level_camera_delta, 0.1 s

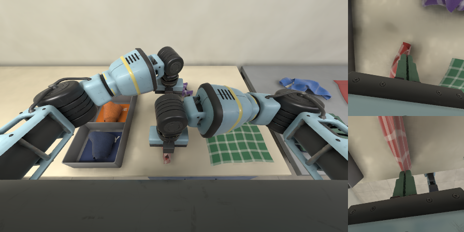R -23 441 174, -7 100 -1, 100 7 2, 2. L -28 440 408, -7 99 8, 100 7 2, 2. Base. Head 0 54. Camera 1350, 0 81 59, 100 0 0

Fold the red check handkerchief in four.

R513511499500500502498 L513511499503500503498 B500500500
